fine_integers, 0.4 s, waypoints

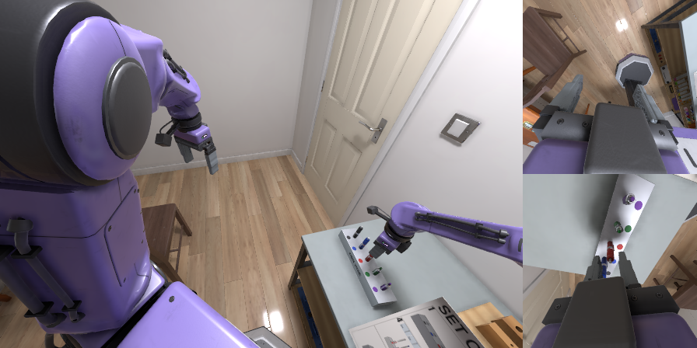R 565 -173 140, 0 0 -100, -92 39 0, 32. L 382 411 422, 0 0 -100, 0 -100 0, 94. Base. Camera 123 42 758, 63 37 -68, 51 -86 0
56484,-17344,13968,-17346,26144,-38,3237,38242,41122,42209,31411,2,-18,9400,0,0,0

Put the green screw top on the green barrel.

55781,-25710,17898,-24496,19677,-43,3237,38172,41101,42241,31408,4,-3,9400,24,3,1
